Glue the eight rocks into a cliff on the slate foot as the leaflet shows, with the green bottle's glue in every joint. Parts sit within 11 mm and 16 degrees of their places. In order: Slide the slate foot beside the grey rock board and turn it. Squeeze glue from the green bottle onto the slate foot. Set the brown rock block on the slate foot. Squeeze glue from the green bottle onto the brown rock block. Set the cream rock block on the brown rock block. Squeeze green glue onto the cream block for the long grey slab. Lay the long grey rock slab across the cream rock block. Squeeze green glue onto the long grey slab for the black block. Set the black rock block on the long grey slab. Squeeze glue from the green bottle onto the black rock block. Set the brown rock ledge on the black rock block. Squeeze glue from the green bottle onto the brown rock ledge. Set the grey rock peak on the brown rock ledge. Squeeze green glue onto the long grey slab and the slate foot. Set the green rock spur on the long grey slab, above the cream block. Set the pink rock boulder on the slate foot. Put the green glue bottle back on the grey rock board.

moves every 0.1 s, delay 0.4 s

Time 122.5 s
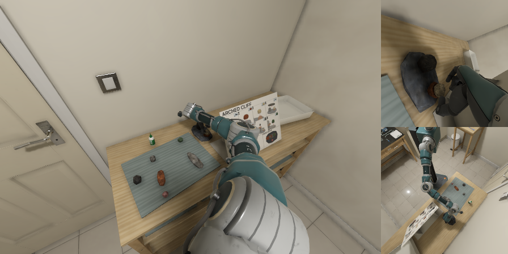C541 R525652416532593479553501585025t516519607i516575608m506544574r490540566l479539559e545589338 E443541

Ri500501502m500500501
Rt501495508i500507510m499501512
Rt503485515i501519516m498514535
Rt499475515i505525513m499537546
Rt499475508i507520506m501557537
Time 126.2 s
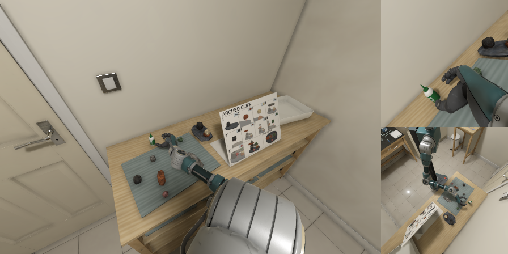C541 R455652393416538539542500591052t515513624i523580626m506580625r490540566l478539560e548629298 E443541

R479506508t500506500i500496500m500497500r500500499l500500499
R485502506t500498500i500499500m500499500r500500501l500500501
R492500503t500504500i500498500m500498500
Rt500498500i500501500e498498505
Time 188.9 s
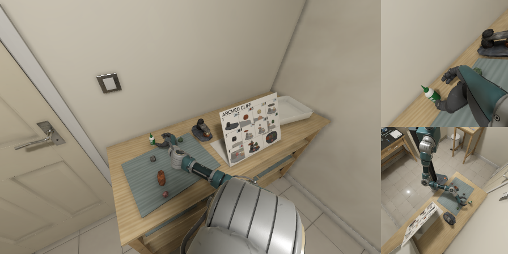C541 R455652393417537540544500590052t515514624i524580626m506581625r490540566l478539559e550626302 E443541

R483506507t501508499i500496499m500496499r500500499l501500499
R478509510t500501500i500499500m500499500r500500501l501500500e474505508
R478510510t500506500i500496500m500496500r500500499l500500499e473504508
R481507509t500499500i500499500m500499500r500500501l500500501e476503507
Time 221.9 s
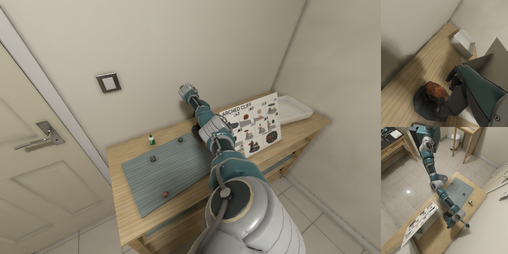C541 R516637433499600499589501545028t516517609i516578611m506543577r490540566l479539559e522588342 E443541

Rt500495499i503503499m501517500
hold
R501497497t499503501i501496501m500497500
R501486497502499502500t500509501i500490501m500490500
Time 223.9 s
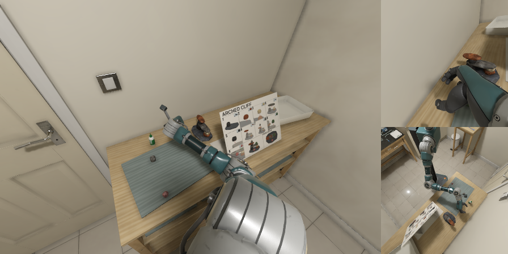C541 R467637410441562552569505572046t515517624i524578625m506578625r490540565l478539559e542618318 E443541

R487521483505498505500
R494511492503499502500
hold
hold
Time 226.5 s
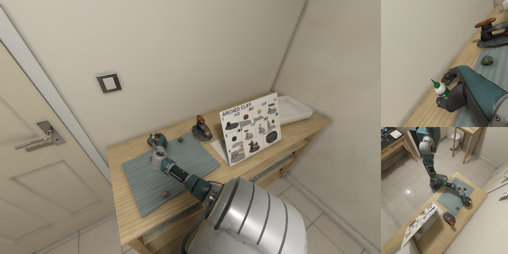C541 R441656399427538556561500579042t515519624i524576625m506576625r490540566l479539560e526633301 E443541

Rt500503500i500495500m500496500
Rt500504500i500494500m500495500
Rt500499500i500498500m500500501
Rt500507498i500498499m500498499r500500499l500500499
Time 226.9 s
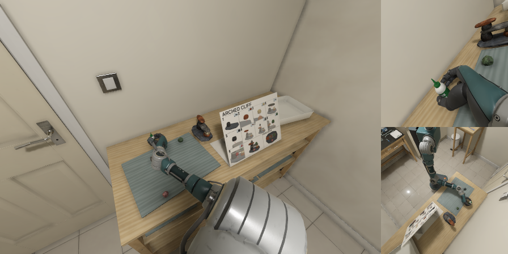C541 R441656399427538556561500579031t515524624i524570626m506571625r490540566l479539560e526633301 E443541

Rt501514496i499496498m500496497r500500497l500500497
Rt502519495i499493498m500493497l501500497
Rt502516496i499492498r500500497
Rm500492498r500500497l501501497
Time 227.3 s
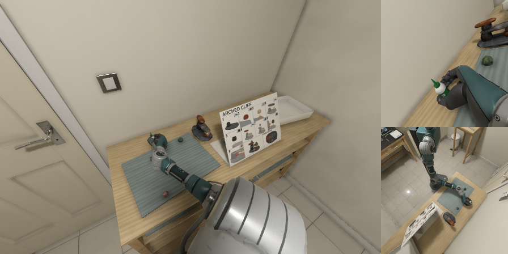C541 R441656399427538556561500579028t515524625i524567626m506568626r490540566l479539560e526633301 E443541

Rt501515496
Rr500500497
R500497499r500500497l500500498
R501486499499500499500
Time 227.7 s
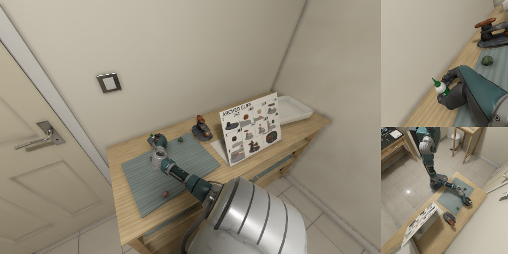C541 R441656399427538556561500579025t515528624i524567625m507568625r490540563l479539557e526633300 E443541

R504475501498499495500i499492498r500501497l500500498
R515474506496498487500e520485524
R526479511493496479500e528476533
R532483513491495474500r500501499l500501499e528471536
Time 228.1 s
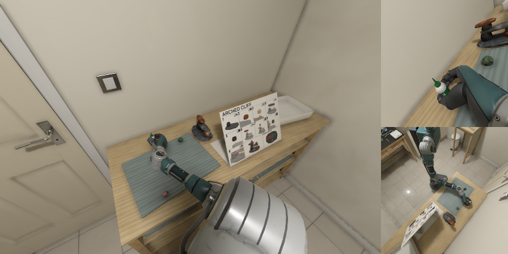C541 R441655399427538556561500579025t515528624i524567625m507568625r490540559l479540554e526633300 E443541

R533485513491495473500e524469534
R532485513491495474500e519468531
R532486513491496474500r499501499l500501499e514468529
R532487513491496473500
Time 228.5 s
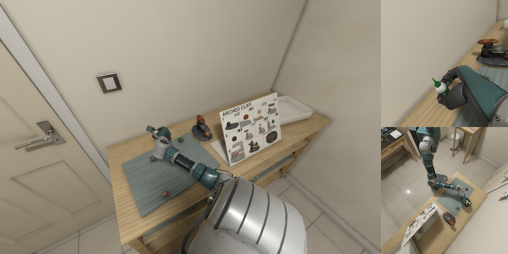C541 R450646403436558550557493582025t515527624i524567625m507568625r490541557l479540552e533627309 E443541

R532488513491495473500
R531487513491495474500
R530488513491496474500
R529489512492496474500
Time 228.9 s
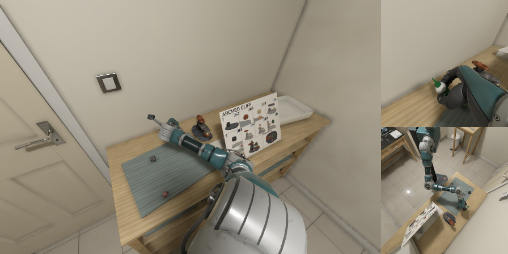C541 R465642409462584538547483586025t515527624i524567625m507568625r490542556l478542551e542614322 E443541

R528489512492496474500
R527490511491496474500
R527490511491496474500
R526491511491495474500
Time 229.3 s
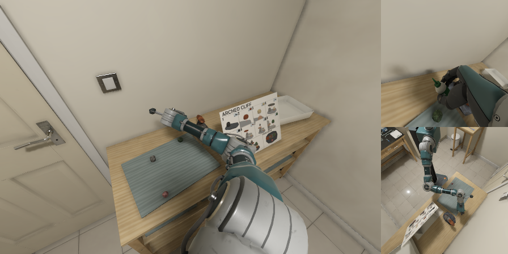C541 R479638414496597524534479592025t515527624i524567625m507568625r490542556l478542551e543602331 E443541

R526491511491495474500
R525492510492495473500
R526493509492496473500
R527494510492496474500
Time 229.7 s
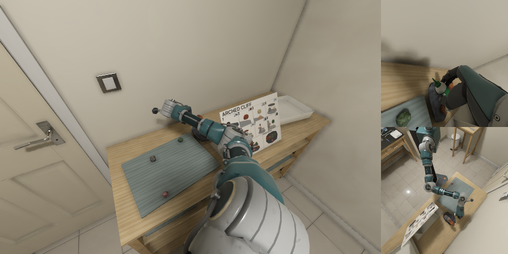C541 R492634420532594513520480596025t515527624i524567625m507568625r490542556l478542551e539595336 E443541

R529495511491496475500
R533497512492495475500
R536500512493496476500
R532502510495497483500
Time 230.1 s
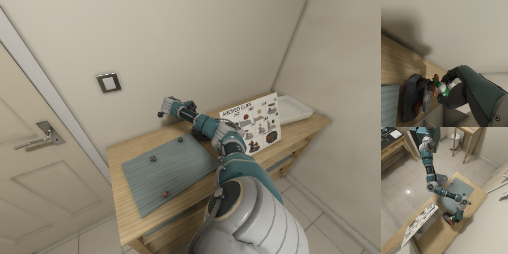C541 R505630424566575505507488599025t515527624i524567625m507568625r490542556l478542551e533591340 E443541

R524504507496498490500
R514502503498499495500
hold
hold
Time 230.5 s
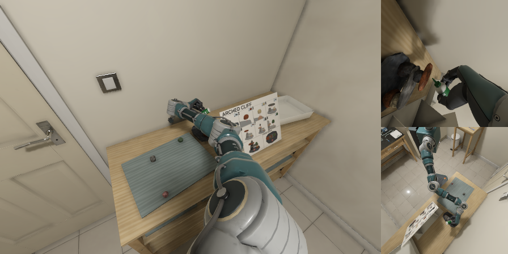C541 R520629430588547502499499600025t515527624i524567625m507568625r490542556l478542551e530590341 E443541

hold
hold
hold
hold
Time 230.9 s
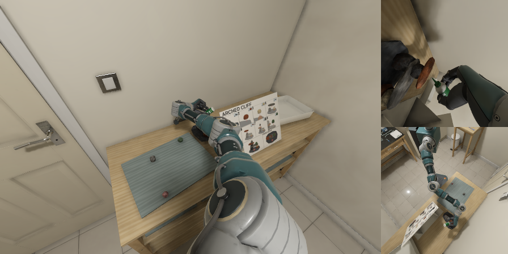C541 R525630432591542502497501600025t515527624i524567625m507568625r490542556l478542551e530590341 E443541

R501499498
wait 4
R500501498501499500500
R500504498501498500500
R500504498
R500504498500499500500
R499503498
R500503498
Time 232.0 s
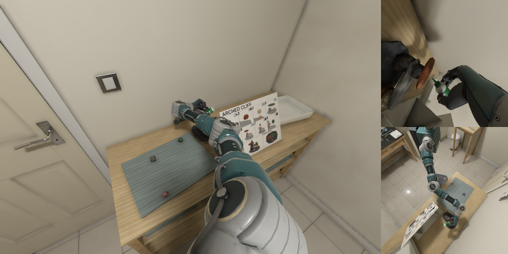C541 R525630432591542502497501600025t515527624i524567625m507568625r490542556l478542551e530590341 E443541

R500503498
R501503498
R500503498
R500501498
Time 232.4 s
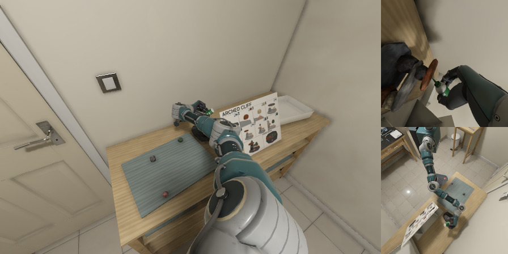C541 R524633432591542504495501600025t515527624i524567625m507568625r490542556l478542551e530591340 E443541

R500497498
R501494498t502515496i499492498m499493498r500501500
R501493498
R500492498
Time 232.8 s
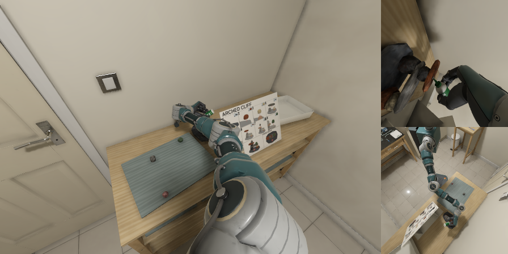C541 R524634432591542504495501600025t515528624i524567625m507568625r490542556l478542551e529591340 E443541

R500492498
R501493498
R501493498
R501494498
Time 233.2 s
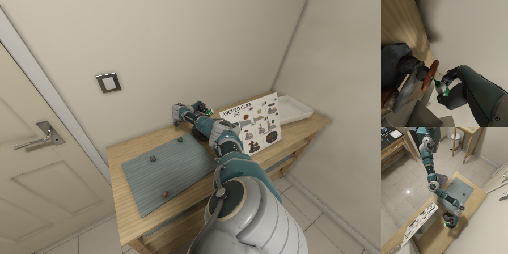C541 R524633432591542504495501600025t516527624i524567625m506568625r490543556l478542551e530591340 E443541

hold
R500498498
hold
hold
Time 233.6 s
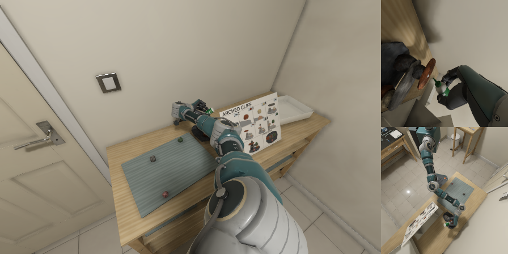C541 R524630432591542504495501600025t516527624i524567625m506568625r490543556l478542551e531590341 E443541

R495492496502501506500
R488487492504502512500e507493502
R477490487507503519500e508495501
R468497484508505525500e505500499
R463501482509505527500
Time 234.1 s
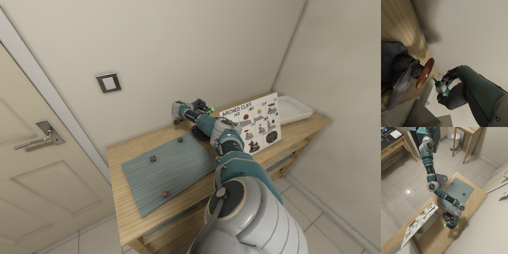C541 R524630432590543504495501600025t516527624i524567625m506568625r490543556l478542551e531590341 E443541

R462502482509505527500
R463503482509505528500
R464503482509505528500
R465504482509505527500
